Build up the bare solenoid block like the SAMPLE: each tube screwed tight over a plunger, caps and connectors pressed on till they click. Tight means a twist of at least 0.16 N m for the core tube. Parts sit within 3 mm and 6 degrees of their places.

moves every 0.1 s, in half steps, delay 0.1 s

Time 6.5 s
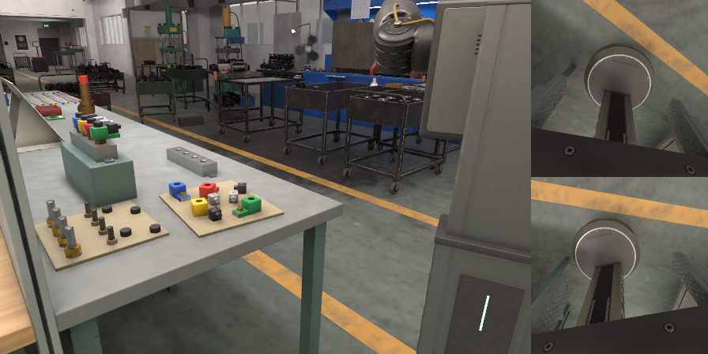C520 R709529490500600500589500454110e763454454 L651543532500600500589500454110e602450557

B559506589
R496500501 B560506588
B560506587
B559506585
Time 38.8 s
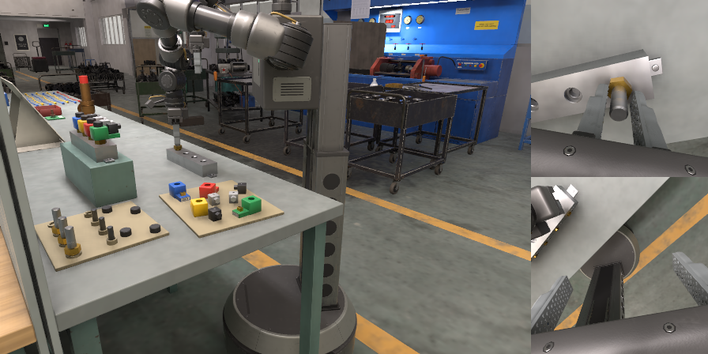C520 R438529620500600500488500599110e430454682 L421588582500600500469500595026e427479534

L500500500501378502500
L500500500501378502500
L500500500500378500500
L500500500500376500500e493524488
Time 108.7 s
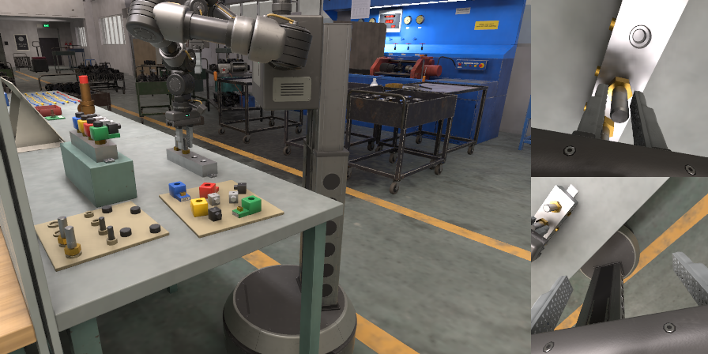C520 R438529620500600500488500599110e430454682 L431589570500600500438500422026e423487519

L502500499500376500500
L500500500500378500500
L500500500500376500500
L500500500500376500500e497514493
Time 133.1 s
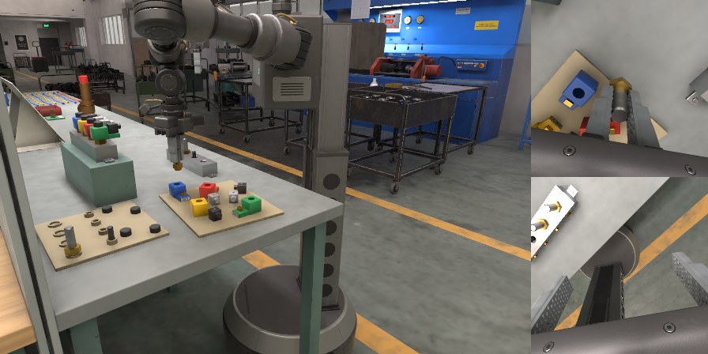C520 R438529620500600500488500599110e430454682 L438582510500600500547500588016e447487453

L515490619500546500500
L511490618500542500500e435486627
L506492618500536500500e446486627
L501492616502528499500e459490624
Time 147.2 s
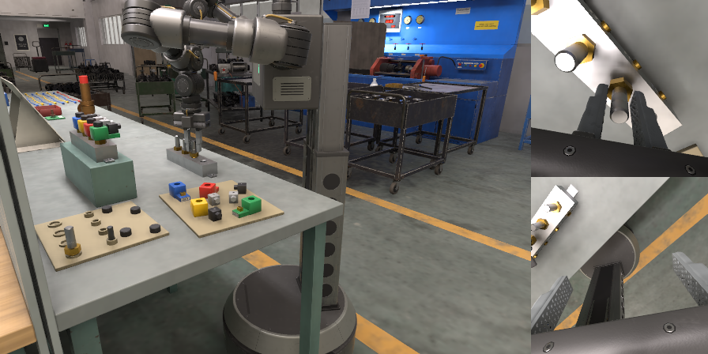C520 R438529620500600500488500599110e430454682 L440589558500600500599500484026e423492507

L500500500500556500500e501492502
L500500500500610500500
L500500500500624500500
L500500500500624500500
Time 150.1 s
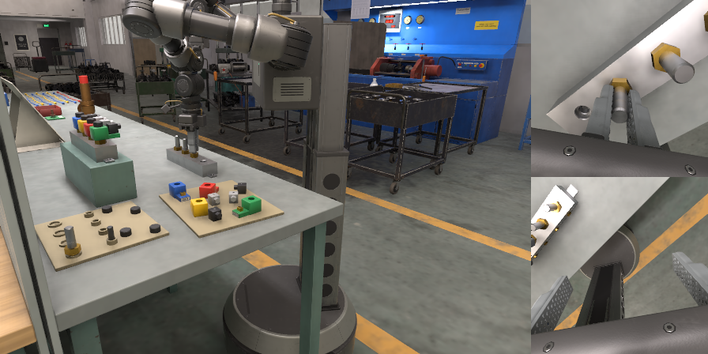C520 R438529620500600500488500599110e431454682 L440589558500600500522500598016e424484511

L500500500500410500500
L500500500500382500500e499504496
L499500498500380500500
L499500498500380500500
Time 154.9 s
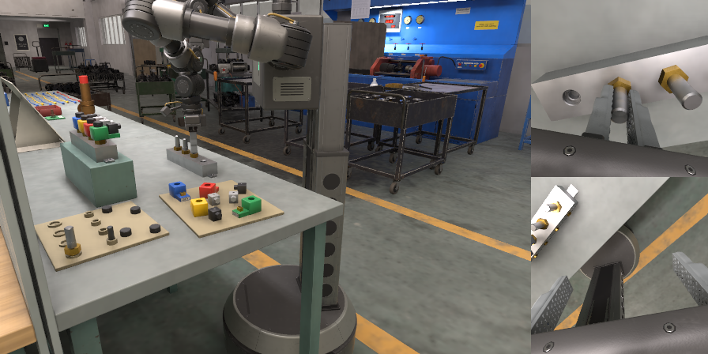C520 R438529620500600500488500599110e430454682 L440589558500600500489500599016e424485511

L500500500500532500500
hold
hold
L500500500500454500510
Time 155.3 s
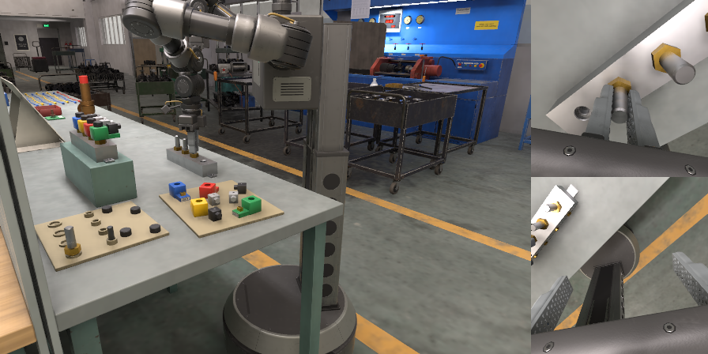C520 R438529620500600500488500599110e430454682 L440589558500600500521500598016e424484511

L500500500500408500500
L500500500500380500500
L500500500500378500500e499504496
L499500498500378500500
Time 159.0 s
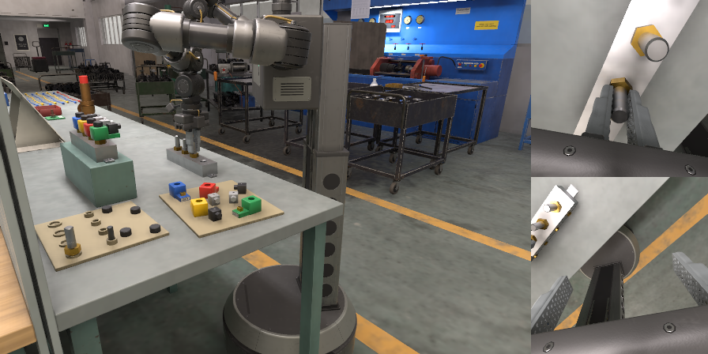C520 R438529620500600500488500599110e430454682 L440589558500600500563500577016e423494506

L500500500500588500500e500492500
L500500500500614500500
L500500500500614500500
L500500500500616500500e501492502
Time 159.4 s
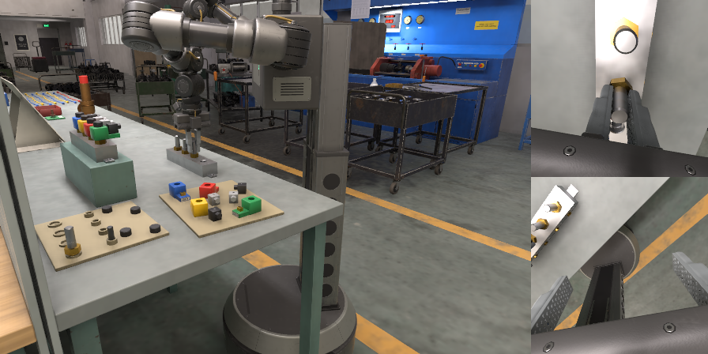C520 R438529620500600500488500599110e430454682 L440589558500600500591500540016e423493507

L500500500500614500500
L500500500500616500500
L500500500500616500500
L500500500500616500500e501490502
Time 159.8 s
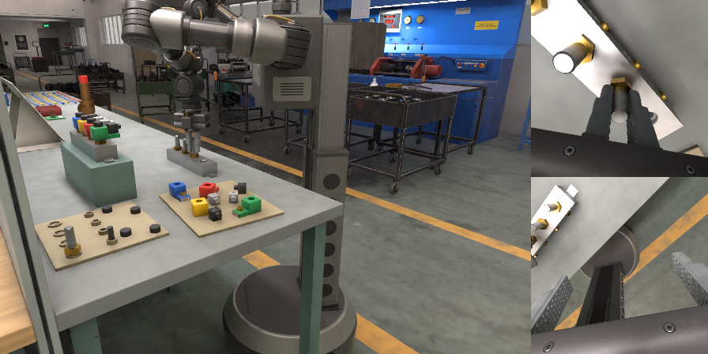C520 R438529620500600500488500599110e430454682 L440589558500600500589500455016e423492507

L500500500500616500500
L500500500500614500500
L500500500500616500500
L500500500500616500500e501490508
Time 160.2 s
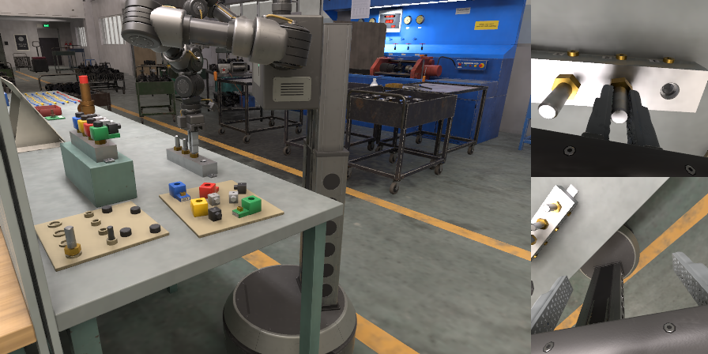C520 R438529620500600500488500599110e430454682 L440589558500600500541500409016e423491507

L500500500500616500500
L500500500500616500500
L500500500500616500500
L500500500500616500500
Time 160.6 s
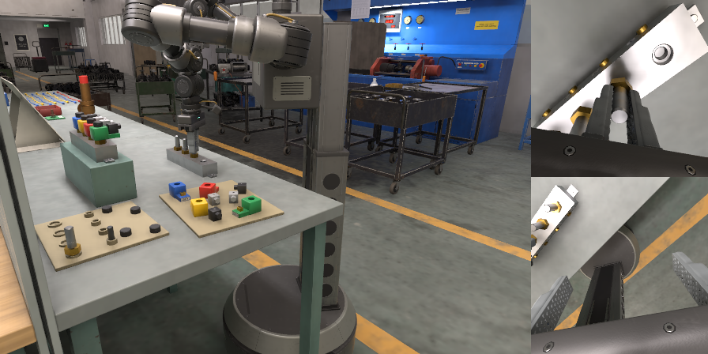C520 R438529620500600500488500599110e430454682 L440589558500600500464500407016e423489508

L500500500501616502500e502490506
L500500500501616502500
L500500500500616500500
L500500500500616500500
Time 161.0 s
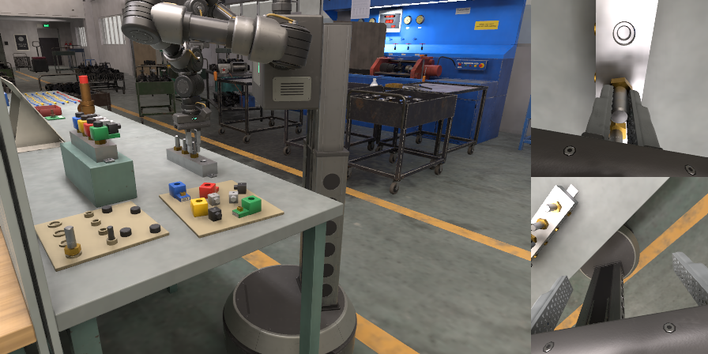C520 R438529620500600500488500599110e430454682 L440589558500600500405500468016e423488509

L500500500501616502500
L500500500500616500500e501490504
L500500500500616500500
L500500500500616500500
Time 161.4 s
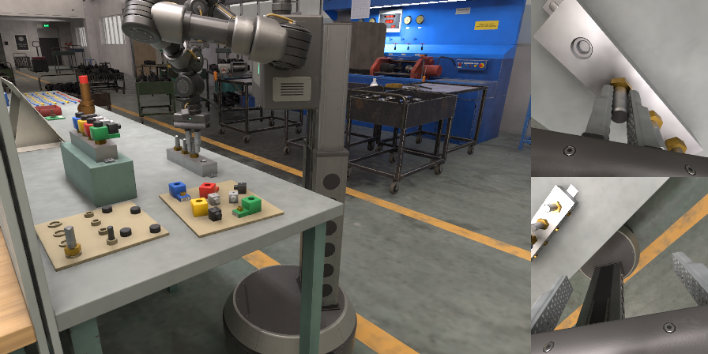C520 R438529620500600500488500599110e431454682 L440589558500600500411500545016e423487510

L500500500500616500500e500492506
L500500500500618500500
L500500500500610500500
L500500500500584500500
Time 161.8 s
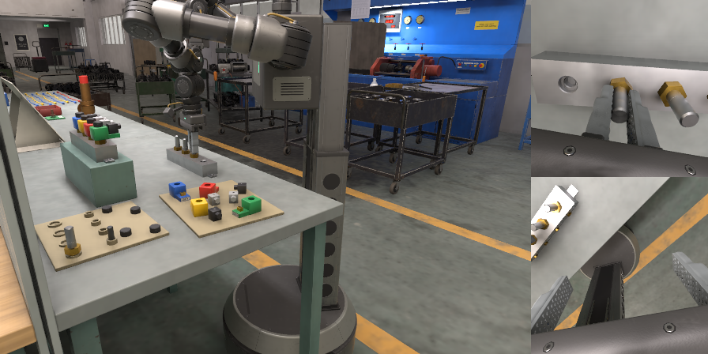C520 R438529620500600500488500599110e430454682 L440589558500600500468500595016e424485511

L500500500500554500500
L500500500500526500500
hold
hold
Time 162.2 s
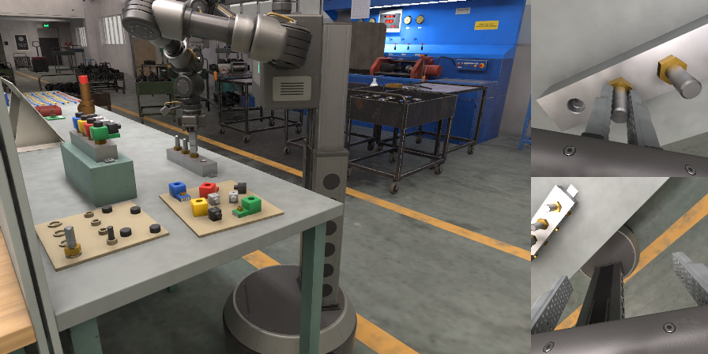C520 R438529620500600500488500599110e430454682 L440589558500600500499500600016e424485511

L500500500500502500511
hold
hold
hold
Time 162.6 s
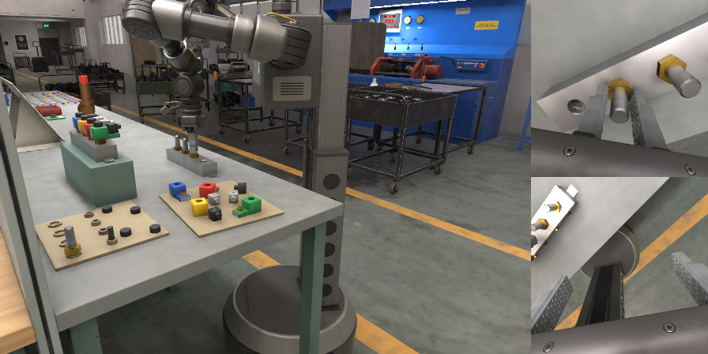C520 R438529620500600500488500599110e430454682 L440589558500600500500500600027e424485511

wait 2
L500498500
L500486500
L502472499
L501450497e513448490
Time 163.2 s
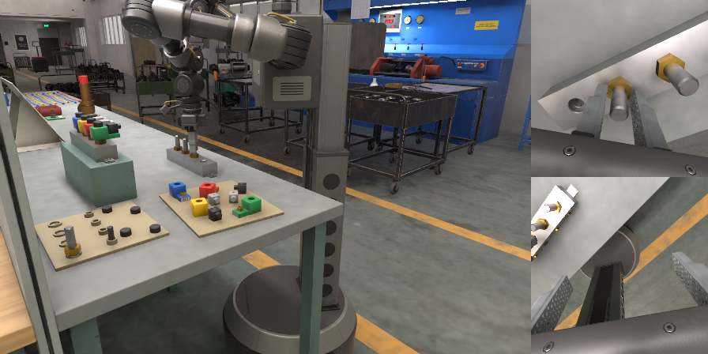C520 R438529620500600500488500599110e430454682 L440587558500600500501500600027e424483510

L501438493500496500500
L499446477500486500500
L502468452500474500500
L498490421500464500500
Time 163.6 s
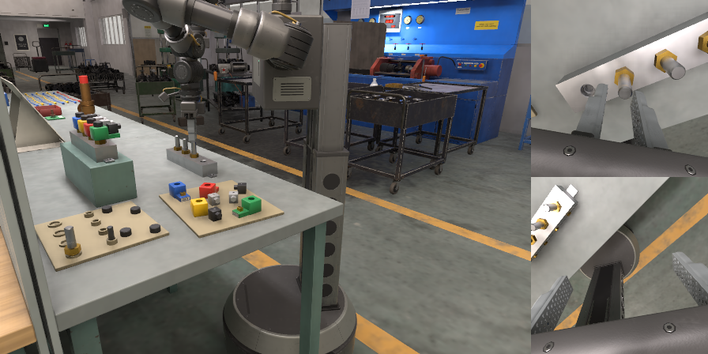C520 R438529621500600500488500599110e430454682 L440578555500600500495500600027e427475507

L496502398500460500500
L494508384500454500500e530506380
L496510383500452500500e538508379
L494510382500448500500e548508379
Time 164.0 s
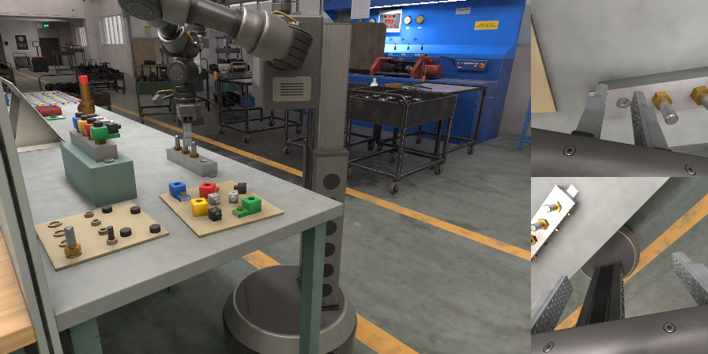C520 R437529620500600500488500599110e430454682 L439578535499600500467500594027e431475488

L492510383499444498500
L489510382499440498500
L487510382500440500500
L486510385500440500500e578534393
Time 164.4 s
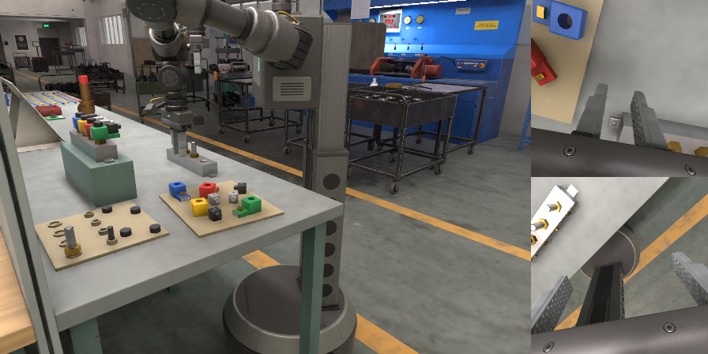C520 R438529620500600500488500599110e430454682 L437580513500600500434500575027e442477464

L485508383498438501500e583534400
L483508384498436501500
L482508385498436501500
L480510385500436500500
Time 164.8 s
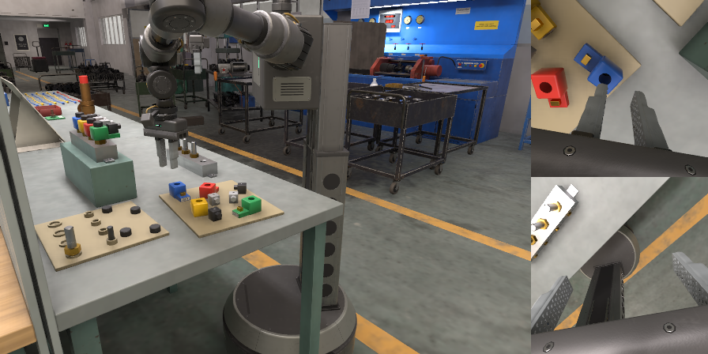C520 R438529620500600500488500599110e430454682 L434582490500600500409500541027e458483444

L477510384500436500500
L475508385498436501500e558516462
L475508385498438501500e547510472
L473508386498442501500
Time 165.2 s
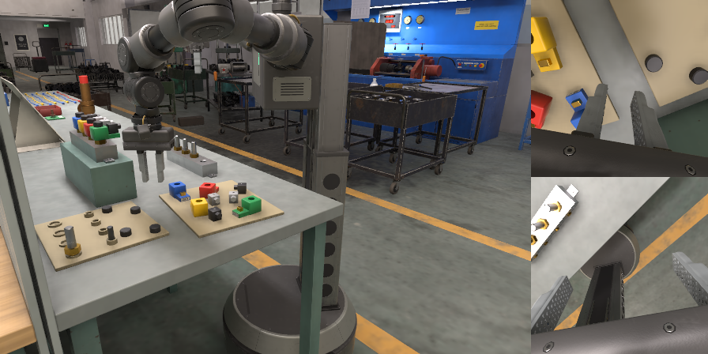C520 R438529620500600500488500599110e430454682 L429584464500600501400500493027e474488432

L472508386498444501500
L470508387498446501500e520528485
L470508389500450500500
L470508393500454500500
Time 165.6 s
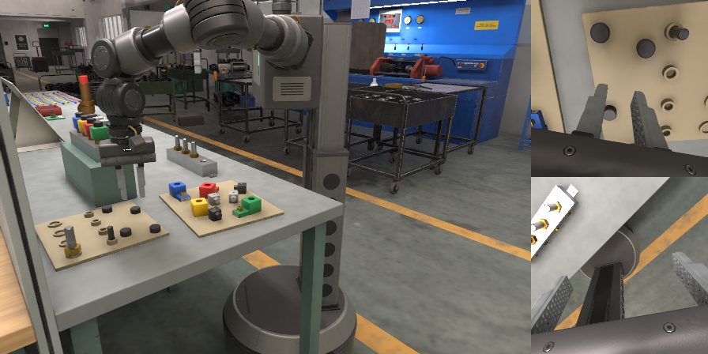C520 R438529620500600500488500599110e430454682 L424585445500600501408500461027e478491430

L472508403498458501500
L478504429498462501500
L485502457498468501500
L490500480498482501500
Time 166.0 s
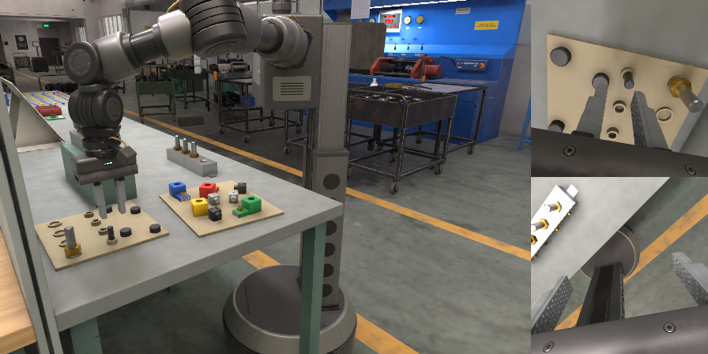C520 R438529620500600500488500599110e430454682 L420587427500600501423501437027e476494430

hold
hold
hold
hold
L498510501
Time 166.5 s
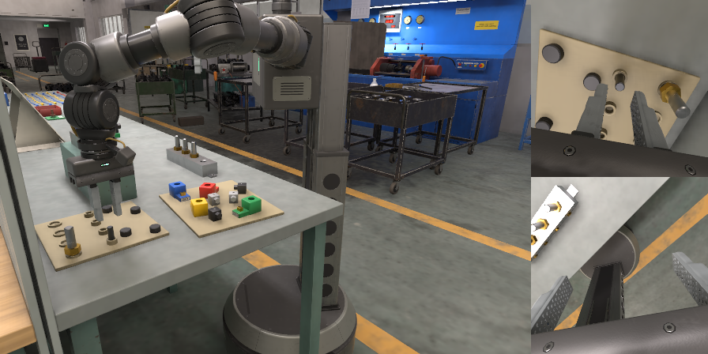C520 R438529620500600500488500599110e430454682 L419587426500600500426500433027e475495430

L498524501
L498538501
L500544500
L500538500
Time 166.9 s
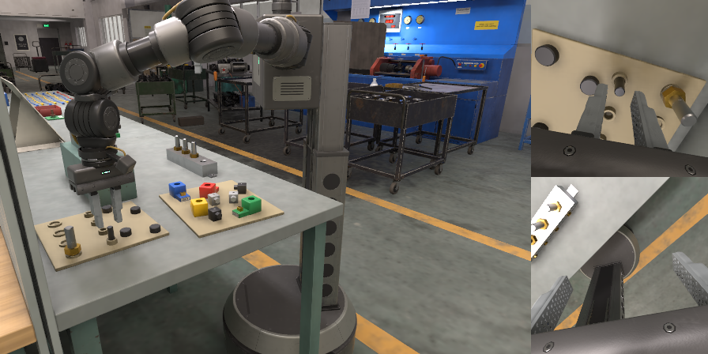C520 R438529620500600500488500599110e430454682 L418593426500600500426500433027e474498431

L500524500e501524497
L500510500e500516500
hold
hold
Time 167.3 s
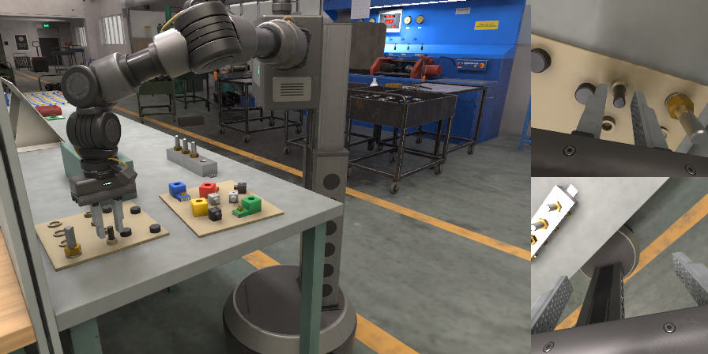C520 R438529620500600500488500599110e430454682 L418596426500600500426500433027e474501431

L501500502500500500473
hold
hold
hold
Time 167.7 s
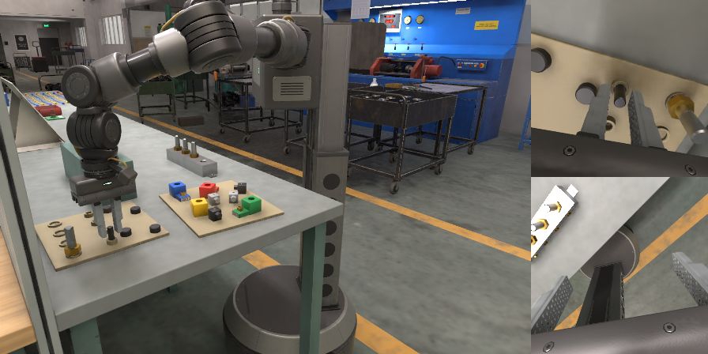C520 R438529620500600500488500599110e430454682 L418596426500600500426500433011e473501431

hold
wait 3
L500486500
L501472504500496500500
L504464520500486500500
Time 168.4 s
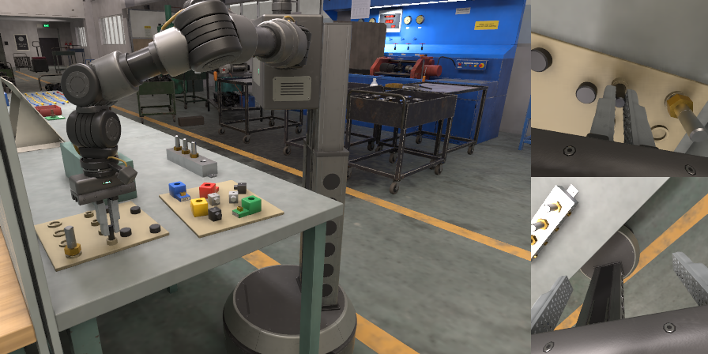C520 R438529620500600500488500599110e430454682 L418595426500600500426500433010e474500431

L509466544500474500500
L515474574500462500500
L520484598500456500500
L523490611500450500500
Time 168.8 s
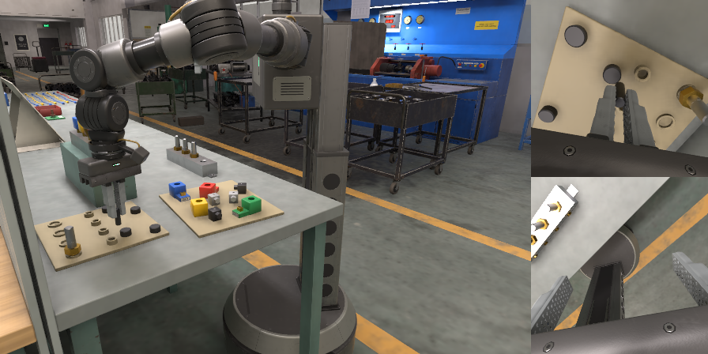C520 R438529620500600500488500599110e430454682 L421589436500600500441499419010e477498430

L524490618502446499500
L524490620502442499500e478492511
L526490619502438499500e463478521
L526488619502434499500e457476526
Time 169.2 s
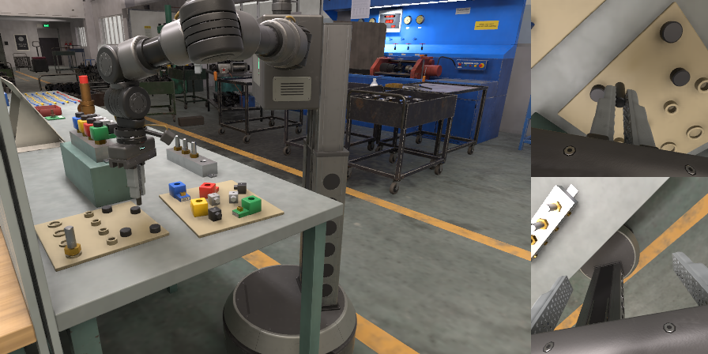C520 R438529620500600500488500599110e430454682 L425587458499600499474499404010e475498430

L526488619502432499500e448482532
L526490619502430499500
L525490617502430499500e431480549
L528496618502430499500e424474558
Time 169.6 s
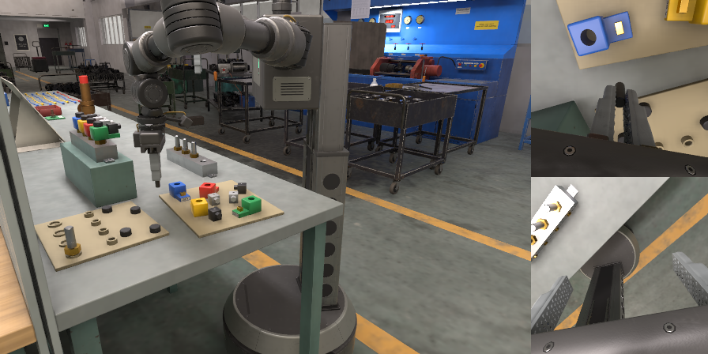C520 R438529620500600500488500599110e430454682 L430585482499600499520500402010e466494436

L530498617501430497500e418478570
L528498618502430499500e416488581
L529500615502430499500e417494587
L532500617502432499500
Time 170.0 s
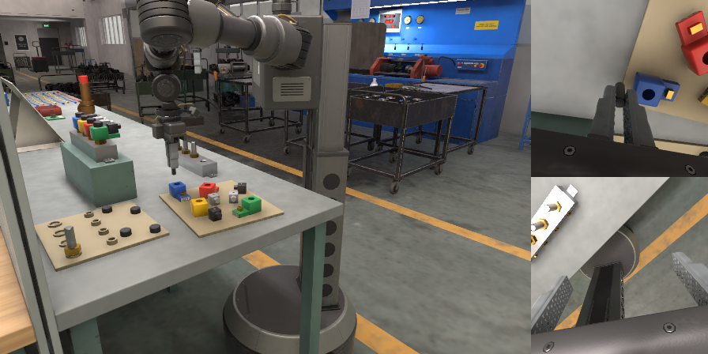C520 R438529620500600500488500599110e431454682 L437585507499600500567500425010e446490453

L532500618502434499500
L534502618500438500500
L534500616500442500500
L535500609502446499500e446492629
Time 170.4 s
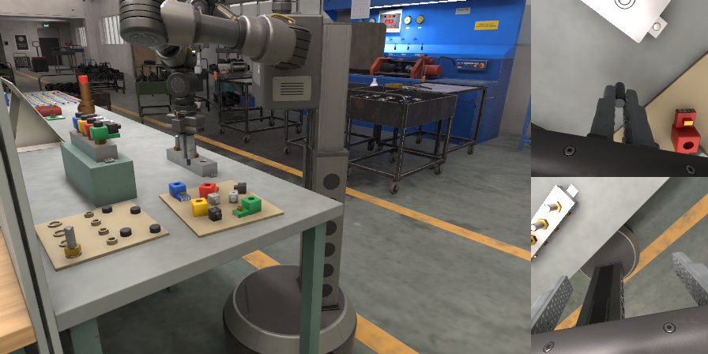C520 R438529620500600500488500599110e430454682 L442585527499600500589500455010e434490471

L535500598502450499500
L529500572502456499500
L520498546500464500500
L510500520500478500500
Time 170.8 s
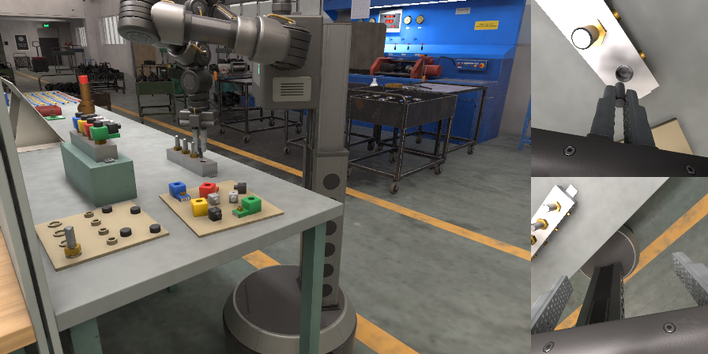C520 R438529621500600500488500599110e431454682 L449585545499600500599501485010e425489494

L503500507
L500500500502498499500
hold
hold
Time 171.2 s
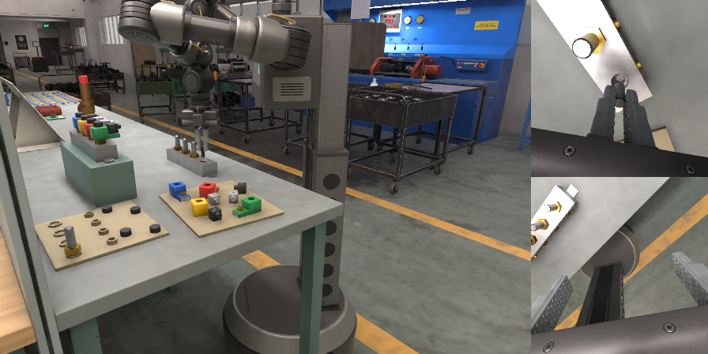C520 R438529620500600500488500599110e431454682 L449585546500600500600500492010e425489498

L500510500
L500522500
L500526500
L500524500
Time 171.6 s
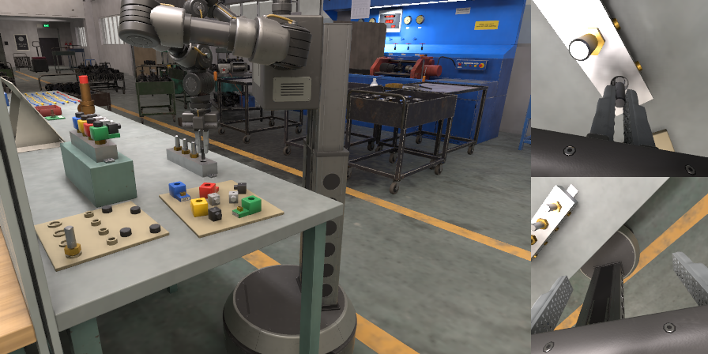C520 R438529620500600500488500599110e431454682 L449587546500600500600500492010e424491498

L500518500
L500514500
L500512500
L500512500
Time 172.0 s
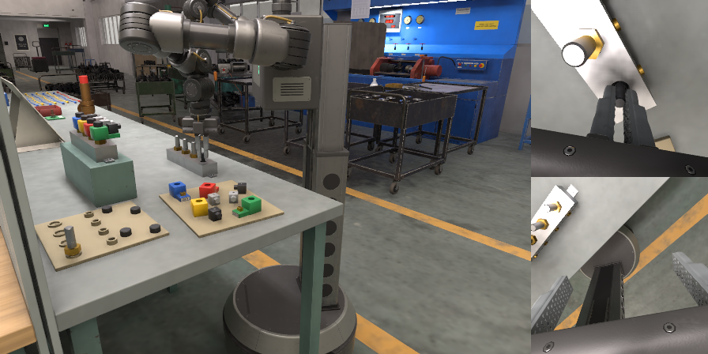C520 R438529620500600500488500599110e431454682 L449591546500600500600500492010e424495498

L500510500
hold
hold
hold
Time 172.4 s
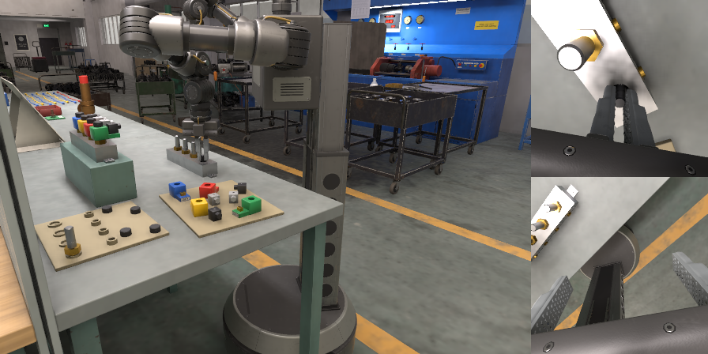C520 R438529620500600500488500599110e431454682 L449593546500600500600500492010e423497498

L500498500500500500512
hold
hold
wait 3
L500494500
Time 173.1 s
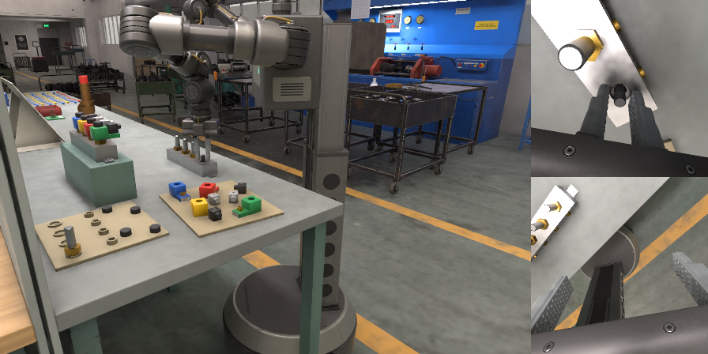C520 R438529620500600500488500599110e431454682 L449592546500600500600500492022e423497498

L500482500
L500470494500496500511
L498462484500488500500
L491466461500478500500
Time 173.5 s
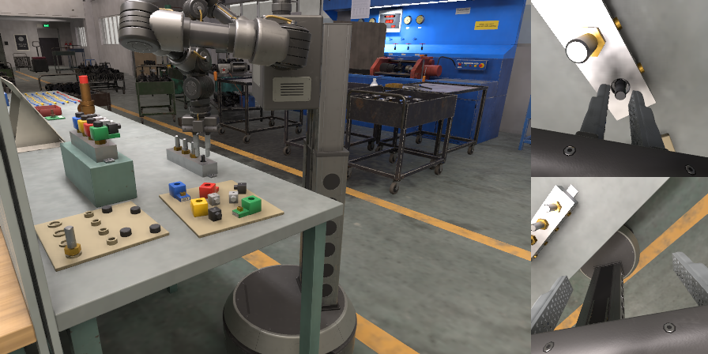C520 R438529620500600500488500599110e431454682 L449588546500600500600500494022e424494498

L483480431500470500500
L477494406499464498500
L472498393499458498500e552492371
L469498390500454500500e563492373
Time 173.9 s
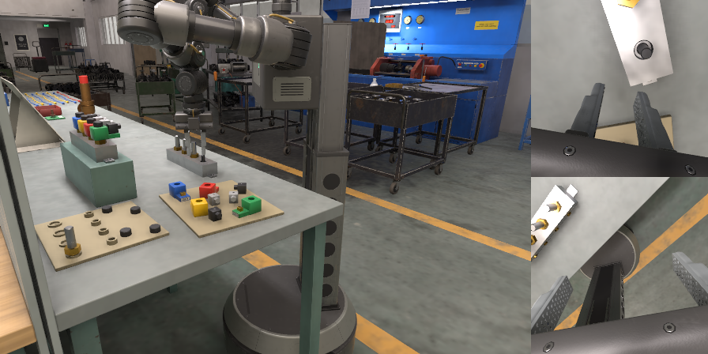C520 R438529621500600500488500599110e431454682 L446585532500600500599500515033e429489483

L468498388498452501500e571494377
L469498390498450501500e577500385
L467498390500446500500e582500398
L466498389500444500500
